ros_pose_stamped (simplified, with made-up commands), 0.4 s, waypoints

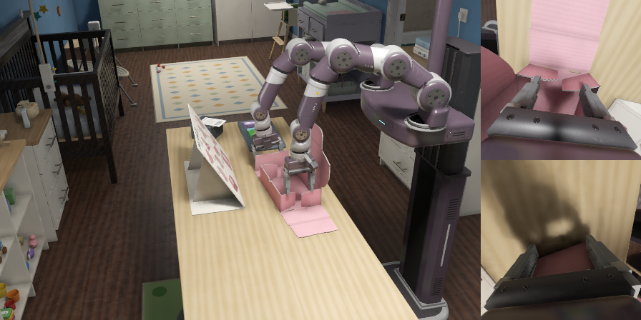R 490 -210 33, -19 -1 -98, -98 1 19, 94. L 460 116 82, 0 0 -100, 100 7 0, 76. Base. Camera 875 1510 961, -13 -88 -47, -98 17 -4
right_pose: {position: {x: 0.4898, y: -0.2098, z: 0.0332}, orientation: {x: 0.701, y: -0.707, z: -0.063, w: 0.070}}
right_gripper: {position: 0.0936}
left_pose: {position: {x: 0.4603, y: 0.1162, z: 0.0815}, orientation: {x: 0.681, y: 0.733, z: 0.002, w: 0.001}}
left_gripper: {position: 0.0765}
base: {forward: 0.0000, left: 0.0000, turn_left: 0.000}

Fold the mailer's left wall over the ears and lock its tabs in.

right_pose: {position: {x: 0.4917, y: -0.2062, z: 0.0281}, orientation: {x: 0.711, y: -0.694, z: -0.076, w: 0.087}}
left_pose: {position: {x: 0.4592, y: 0.1168, z: 0.0737}, orientation: {x: 0.681, y: 0.732, z: -0.002, w: -0.001}}
left_gripper: {position: 0.0771}
base: {forward: 0.0000, left: -0.0002, turn_left: 0.000}
